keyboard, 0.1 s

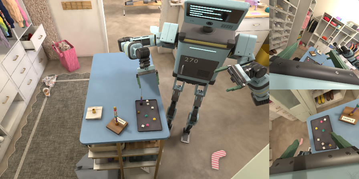R 89 796 843, 20 82 -54, -98 19 -8, 110. L 454 616 684, -95 7 -30, -31 -27 91, 110. Base. Camera 1046, 0 71 71, 100 1 0

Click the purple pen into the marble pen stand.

R> a4 f14 w3 i1 e1 j1
